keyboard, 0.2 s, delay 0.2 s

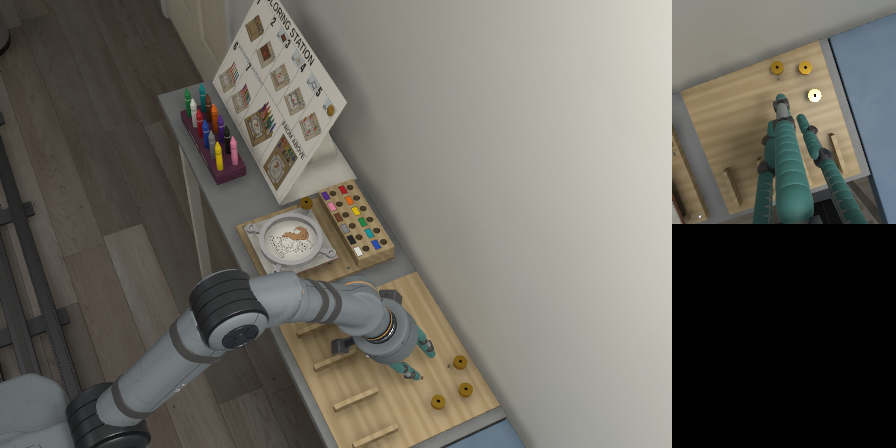R 202 1362 690, 43 89 15, 71 -23 -67, 42. Base. Camera 2295, 3 81 59, 100 -4 0

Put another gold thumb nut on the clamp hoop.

> d14 f9 s16 e1
